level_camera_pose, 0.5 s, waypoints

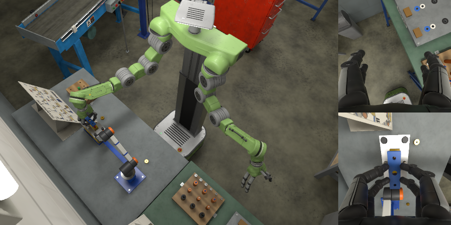R -467 1304 701, -1 100 0, 68 1 73, 22, tips 19 -19 146, 18 19 146, -18 19 146, -18 -19 146. L 523 1244 298, 23 87 -44, -92 5 -38, 126, tips 18 74 147, 18 -74 147, -18 -74 147, -18 74 147. Base. Camera 1505, 3 86 51, 100 -4 0
R383826425499600500568501573022t500500500i500500500m500500500r500500500 L631811325523587456408505462126t500500500i500500500m500500500r500500500 B500500500

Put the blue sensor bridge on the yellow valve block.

R383828425498600500568501573008t500514494i500479492m500479492r500521492
